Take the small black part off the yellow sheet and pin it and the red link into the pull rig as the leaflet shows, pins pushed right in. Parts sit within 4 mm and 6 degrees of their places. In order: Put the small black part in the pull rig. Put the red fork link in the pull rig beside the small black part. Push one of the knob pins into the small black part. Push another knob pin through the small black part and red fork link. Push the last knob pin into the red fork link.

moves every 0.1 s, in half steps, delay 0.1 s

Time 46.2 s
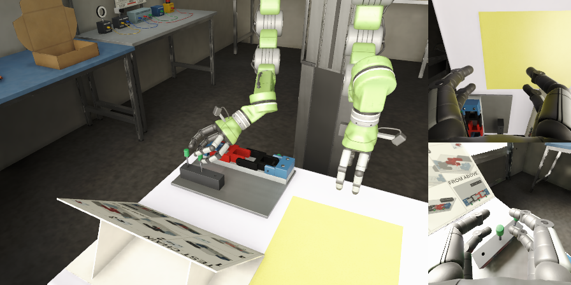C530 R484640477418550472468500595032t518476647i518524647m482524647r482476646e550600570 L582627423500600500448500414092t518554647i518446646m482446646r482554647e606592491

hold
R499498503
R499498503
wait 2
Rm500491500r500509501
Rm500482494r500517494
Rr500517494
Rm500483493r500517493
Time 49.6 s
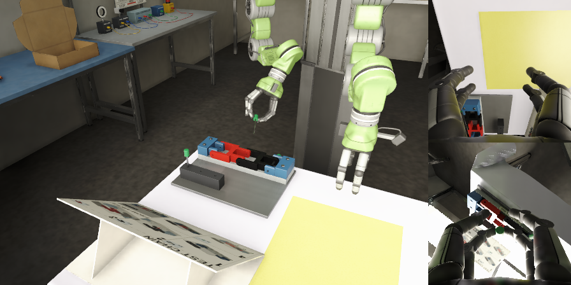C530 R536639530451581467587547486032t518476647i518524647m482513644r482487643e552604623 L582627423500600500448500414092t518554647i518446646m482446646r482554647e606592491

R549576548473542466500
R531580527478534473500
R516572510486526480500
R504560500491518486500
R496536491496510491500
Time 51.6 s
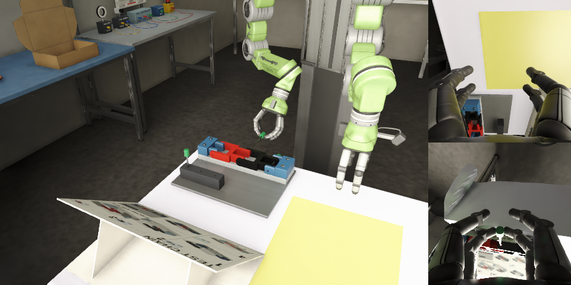C530 R544661535461585465584518449032t518476647i518524647m482513644r482487643e547606631 L582627423500600500448500414092t518554647i518446646m482446646r482554647e606592491

R490502485496498502500
R492502488
R494500492
R495500494
R495498494
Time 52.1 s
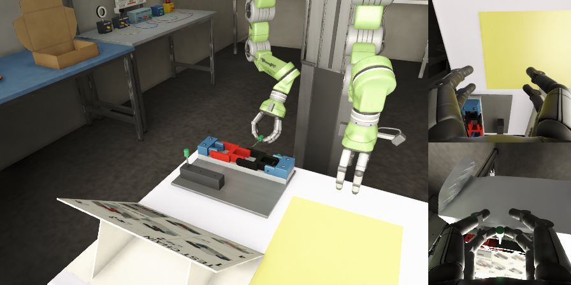C530 R542662531461584463585517450032t518476647i518524647m482513644r482487643e549607630 L582627423500600500448500414092t518554647i518446646m482446646r482554647e606592491

R495498494
R497498493
hold
hold
hold
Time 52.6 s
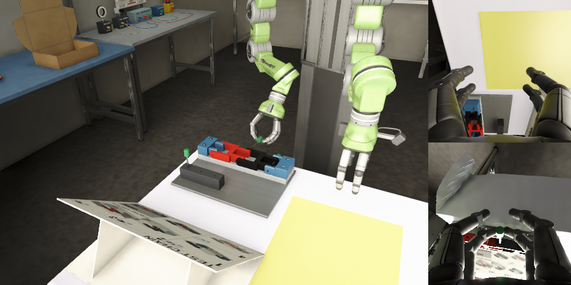C530 R540662529461584462585517450032t518476647i518524647m482513644r482487643e551607628 L582627423500600500448500414092t518554647i518446646m482446646r482554647e606592491

R492500488
R484500475
R480498467
R480496467
R482498471
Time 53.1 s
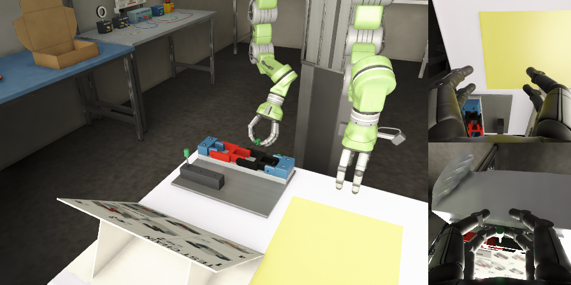C530 R538662525461584463585517450032t518476647i518524647m482513644r482487643e553609625 L582627423500600500448500414092t518554647i518446646m482446646r482554647e606592491

R484498475
R486498476
R485498478
R486498480
R487498482
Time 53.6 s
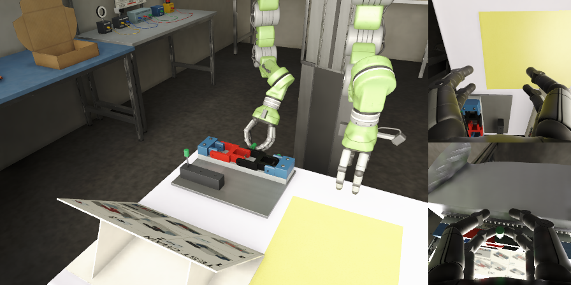C530 R533662517461584463585517450032t518476647i518524647m482513644r482487643e555610618 L582627423500600500448500414092t518554647i518446646m482446646r482554647e606592491

R490498483
R490498485
R491498486
R490498485
R495500494
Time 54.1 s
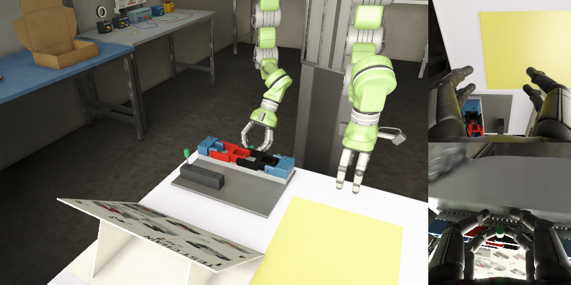C530 R530661513461584462585517450032t518476647i518524647m482513644r482487643e556611613 L582627424500600500448500414092t518554647i518446646m482446646r482554647e606592491

R499498498
hold
hold
Rm500491497r500508497
Rm500499500r500501500
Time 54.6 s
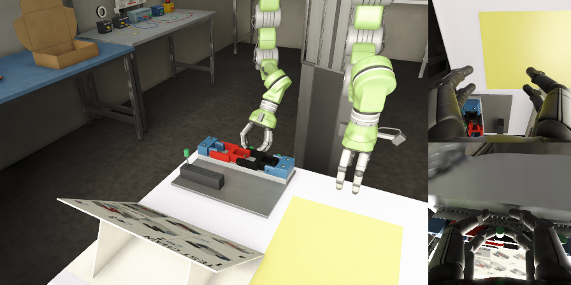C530 R530662512461584462585518450032t518476647i518524647m482513644r482487643e556611612 L582627423500600500448500414092t518554647i518446646m482446646r482554647e606592491

Rt500499500i500501500m500501500r500499500
Rt500498500i500502500m500501500r500499500
Rt500497500i500503500m500502500r500498500
Rt500499500i500501500
Rm500501499
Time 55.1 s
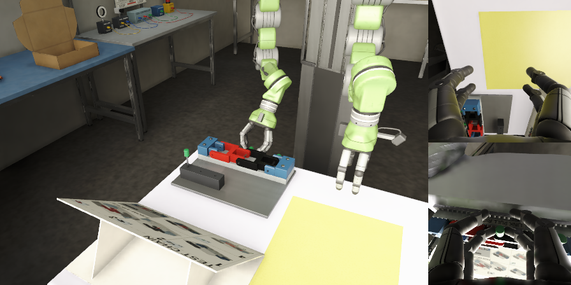C530 R530662511461584462585517450036t518474647i518526647m482516645r482485644e556611612 L582627423500600500448500414092t518554647i518446646m482446646r482554647e606592491

Rr500499500
R503490507m500506501r500494502
R507470514500498500500m500508502r500492502
R509448518505490506500
R507428519513476518500m500505501r500495501
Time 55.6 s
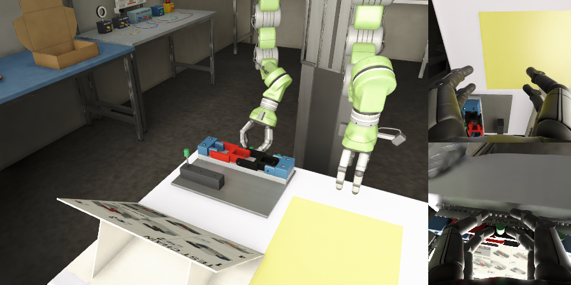C530 R530659512461584462585517451036t518474647i518526647m482520645r482480645e556611613 L582627423500600500448500414092t518554647i518446646m482446646r482554647e606592491

R498414514524460533500r500497501
R487406506537444545500
R471412494545436552500
R453428480550434554500
R442444470554434554500
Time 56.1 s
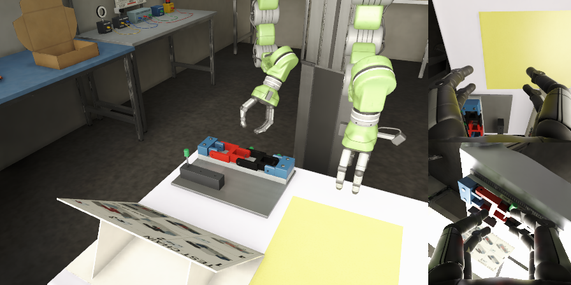C530 R527636514449579465584555501036t518474647i518526647m482525646r482475646e556607609 L582627423500600500448500414092t518554647i518446646m482446646r482554647e606592491

R434456463557436555500
R430466460557438555500
R429472458559438554500
R430478456564440551500
R431486453567442552500
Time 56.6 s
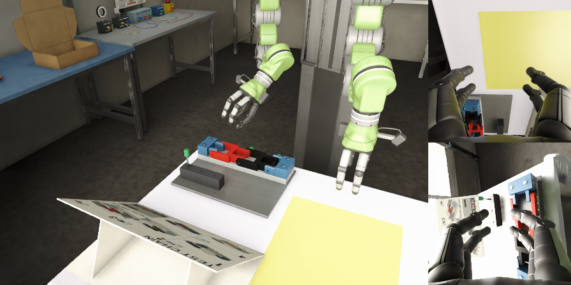C530 R510627505434569469539566564036t518474647i518526647m482525646r482475646e556605598 L582627423500600500448500414092t518554647i518446646m482446646r482554647e606592491

R433494452566446551500
R433504452565450549500
R437514455557458541500
R440524462547466533500
R448530474531476523500
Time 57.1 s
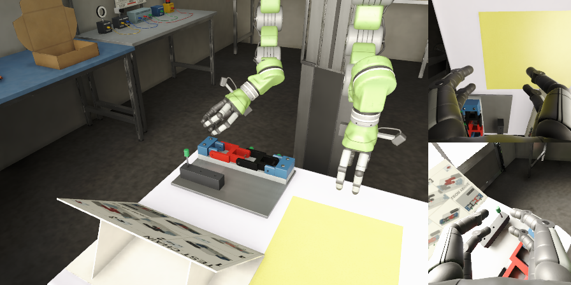C530 R492626492421555473481520596036t518474647i518526647m482525646r482475646e554603585 L582627423500600500448500414092t518554647i518446646m482446646r482554647e606592491

R457534483518486514500
R468532489508494507500
R479524492
R488514499500498500500
R496504502500498500500
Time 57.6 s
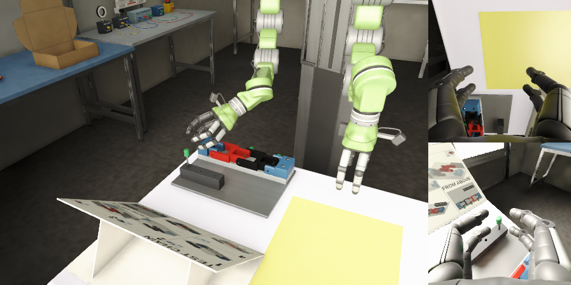C530 R481634487418550473469500595036t518474647i518526647m482525646r482475646e551604579 L582627423500600500448500414092t518554647i518446646m482446646r482554647e606592491

hold
hold
R488508497
R473516490
R465518488
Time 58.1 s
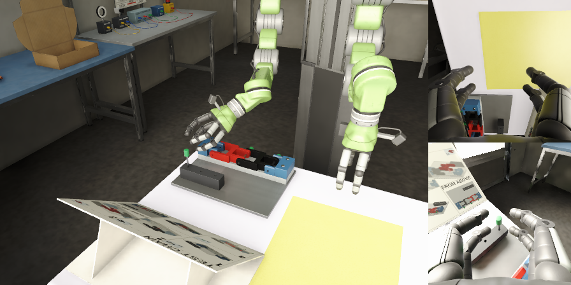C530 R480635486418550472468500595036t518474647i518526647m482525646r482475646e551604579 L582627423500600500448500414092t518554647i518446646m482446646r482554647e606592491

R468516489
R477514493
R486508498
R494502501
hold
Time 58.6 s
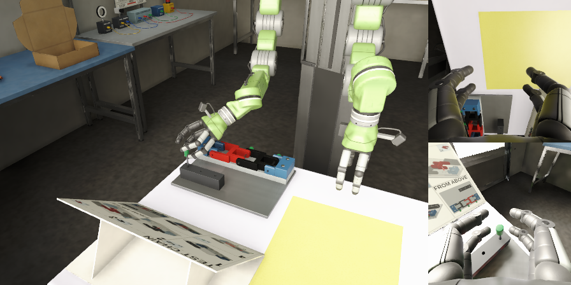C530 R473639483418550473468500595036t518474647i518526647m482525646r482475646e548603575 L582627423500600500448500414092t518554647i518446646m482446646r482554647e606592491

hold
hold
Rm500491501r500509501
Rm500483494r500517494
Rm500483494r500517494
Rm500483493r500517493
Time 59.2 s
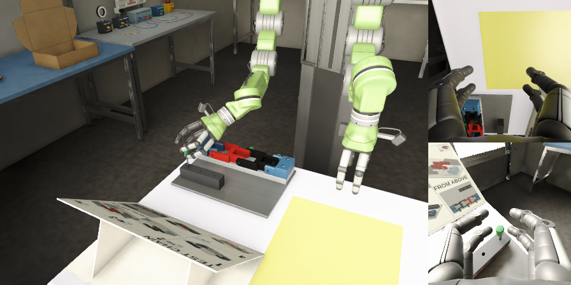C530 R473639483418550472468500595036t518474647i518526647m482515644r482485645e548603574 L582627423500600500448500414092t518554647i518446646m482446646r482554647e606592491

Rm500484492r500516492
Rr500516492
hold
hold
hold
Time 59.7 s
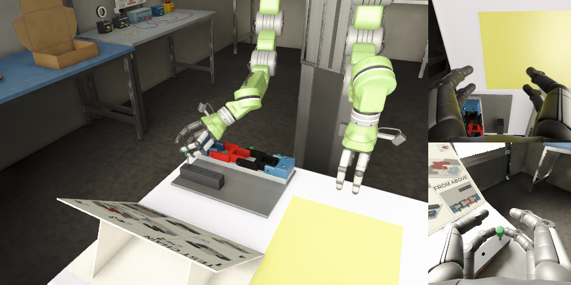C530 R473639483418550472468500595036t518474647i518526647m482513643r482487643e548603574 L582627423500600500448500414092t518554647i518446646m482446646r482554647e606592491

R499476503
R499454503
R501434502
R503428507497502499500
R512422521486510493500
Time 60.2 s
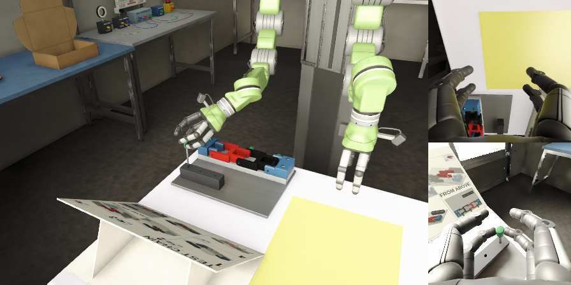C530 R473630483418550472468500595036t518474647i518526647m482513643r482487643e548602575 L582627423500600500448500414092t518554647i518446646m482446646r482554647e606592491

R524430542473522484500
R541456567455536475500
R555488587440548467500
R561508597434554463500
R562514599433554461500
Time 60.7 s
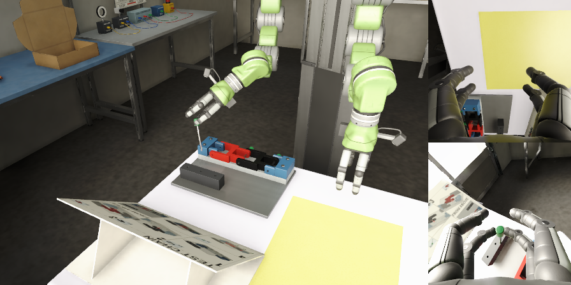C530 R484619501422557475504544590036t518474647i518526647m482513643r482487643e553603588 L582627423500600500448500414092t518554647i518446646m482446646r482554647e606592491

R562522599435554462500
R561528597441554464500
R563536592444554467500
R563542590447554468500
R563548587450552469500
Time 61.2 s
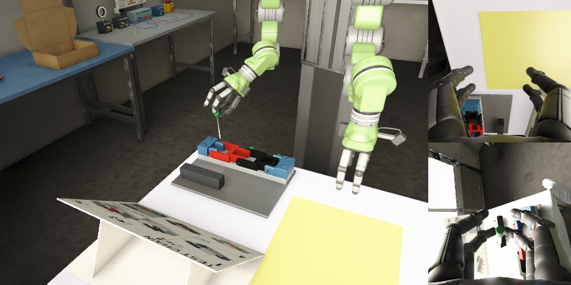C530 R499625522429566475550572548036t518474647i518526647m482513643r482487643e558605608 L582627423500600500448500414092t518554647i518446646m482446646r482554647e606592491

R563550587455550470500
R564554585458550471500
R563558581458550471500
R559564578460548472500
R553570570463546473500
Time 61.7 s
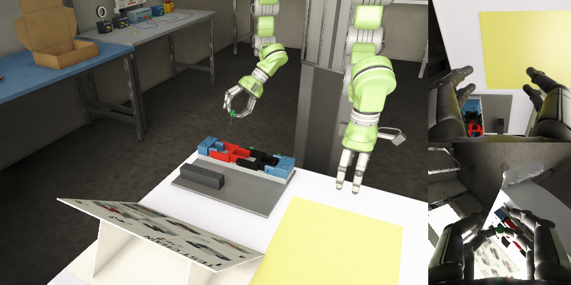C530 R516639543437574476577563491036t518474647i518526647m482513643r482487643e557602632 L582627423500600500448500414092t518554647i518446646m482446646r482554647e606592491

R540576552467540478500
R525580530474532482500
R511572510482522486500
R504556498489516490500
R498532490
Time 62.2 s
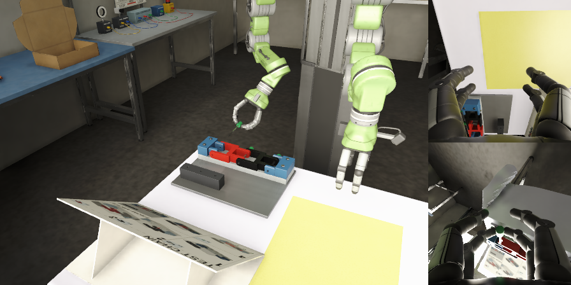C530 R523659551442578476577543454036t518474647i518526647m482513643r482487643e551601642 L582627423500600500448500414092t518554647i518446646m482446646r482554647e606592491

R494514487
R494502492
hold
hold
hold
R497500493498500501500
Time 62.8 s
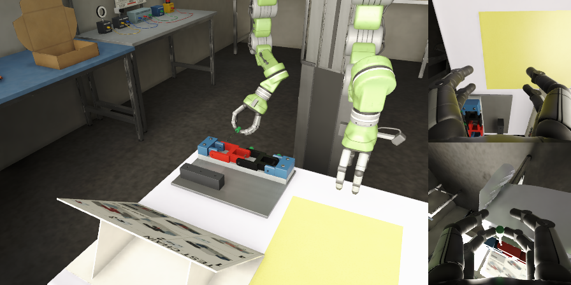C530 R522661549443578476577542453036t518474647i518526647m482513643r482487643e553602640 L582627423500600500448500414092t518554647i518446646m482446646r482554647e606592491

R490502483498498501500
R488502479498498501500
R490500483498498501500
R493498486
R495500489
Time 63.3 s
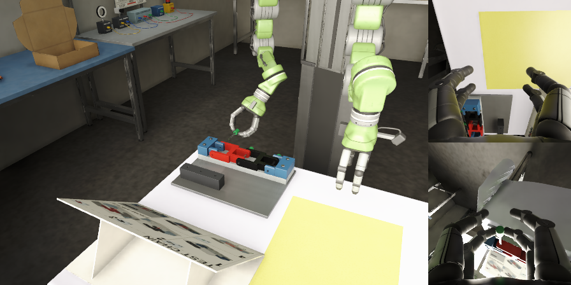C530 R520661545442578475578542453036t518474647i518526647m482513643r482487643e556604638 L582627423500600500448500414092t518554647i518446646m482446646r482554647e606592491

R496500491
R495498494
R496498497
hold
hold
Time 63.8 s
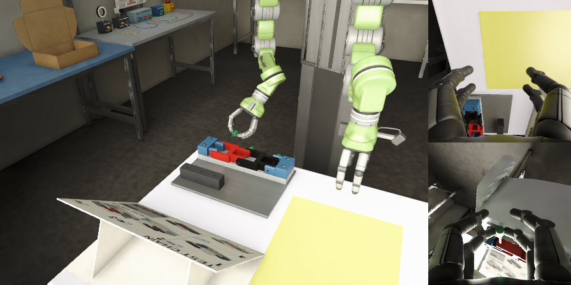C530 R518661543443578474578542453036t518474647i518526647m482513643r482487643e557605635 L582627423500600500448500414092t518554647i518446646m482446646r482554647e606592491

R501498502
R499498498
R494498487
R486500476
R480500467
R480498467
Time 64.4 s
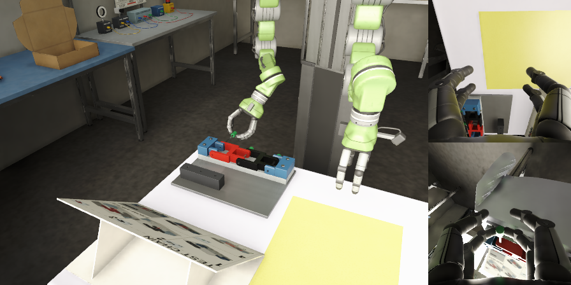C530 R516661539442578474578542453036t518474647i518526647m482513643r482487643e559607631 L582627423500600500448500414092t518554647i518446646m482446646r482554647e606592491

R481498469
R483498473
R486498476
R487498477
R488498479
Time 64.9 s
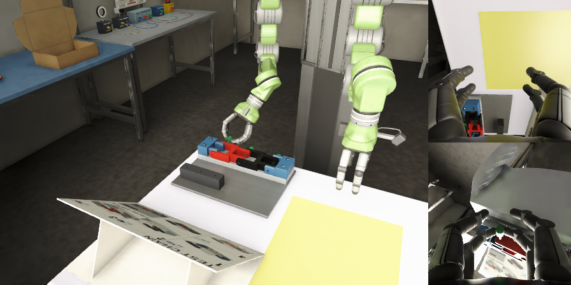C530 R512661532442578475578542453036t518474647i518526647m482513643r482487643e560609624 L582627423500600500448500414092t518554647i518446646m482446646r482554647e606592491

R489498481
R490498483
R490498485
R492498488
R493498490
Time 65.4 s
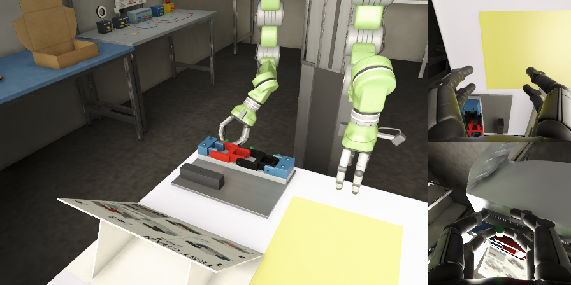C530 R509661527442578475578542453036t518474647i518526647m482513643r482487643e560610618 L582627423500600500448500414092t518554647i518446646m482446646r482554647e606592491

hold
hold
R500498500
hold
Rm500488495r500512495
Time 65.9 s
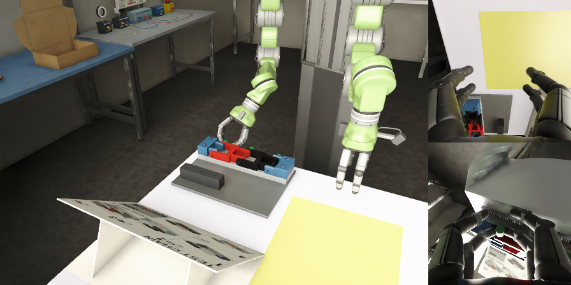C530 R508661525442578475578542453036t518474647i518526647m482514643r482487643e559611617 L582627423500600500448500414092t518554647i518446646m482446646r482554647e606592491

Rm500496499r500504499
Rt500499500i500501500m500501500r500499500
Rt500498500i500502500m500501500r500499500
Rt500497500i500503500m500501500r500498500
Rt500499500i500502500m500501500
R502496504i500501500
R505480511t500501500i500499500
R508460521
